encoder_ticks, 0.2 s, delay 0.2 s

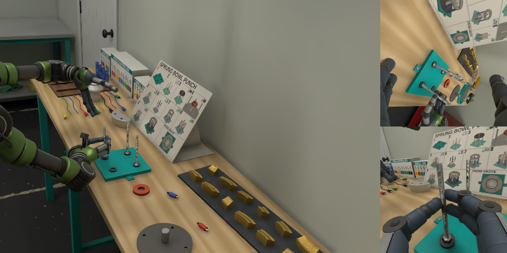R joints -13 -7 57 107 -71 -44, 439 22 90, 80 60 0, 60 -80 0, 2, tips 0 -10 145, 12 9 146, -12 9 146. L joints 28 -10 90 95 -77 83, 494 196 166, 49 -62 -61, 43 -43 79, 126, tips 0 75 145, 12 -74 147, -12 -74 147. Torso joints 835. Base. Camera 67 -1187 783, 46 77 -44, 88 -48 9
1899,1967,2695,3270,1245,1552,2,0,-10,145,12,9,146,-12,9,146,2365,1940,3072,3125,1167,2988,126,0,75,145,12,-74,147,-12,-74,147,835,0,0,2048

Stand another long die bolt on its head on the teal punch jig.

1899,1975,2677,3273,1243,1542,0,0,-3,142,12,2,143,-12,3,144,2365,1940,3071,3126,1167,2988,126,0,75,145,12,-74,147,-12,-74,147,835,0,0,2048
